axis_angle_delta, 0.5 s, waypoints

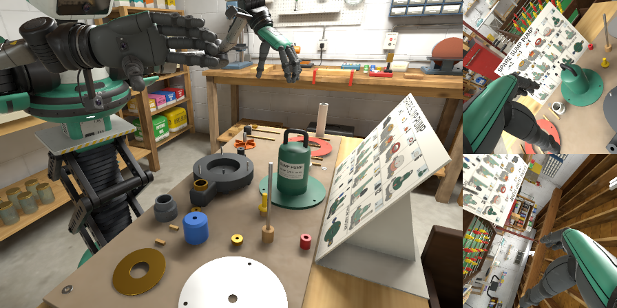R 675 -98 1205, 98 -11 -18, 15 97 19, 96, tips 15 -12 123, 21 106 124, 4 106 125, -13 107 122, -28 104 102. L 542 350 1122, 0 0 -100, -100 9 0, 96, tips 15 12 123, 21 -106 124, 4 -106 125, -13 -107 122, -28 -104 102. Base. Camera 973 -326 1254, -60 67 -43, 75 66 -3

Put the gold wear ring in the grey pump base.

right position: -3.7 -17.5 -4.5; rotation: 0.56 0.66 -0.51 57.4; thumb: 0.0 0.0 0.0; index: 0.0 0.0 0.0; middle: 0.0 0.0 0.0; ring: 0.0 0.0 0.0; little: 0.0 0.0 0.0
left position: 0.0 -0.1 0.0; rotation: 0.84 0.53 -0.13 0.1
base: 0.0 0.0 0.0
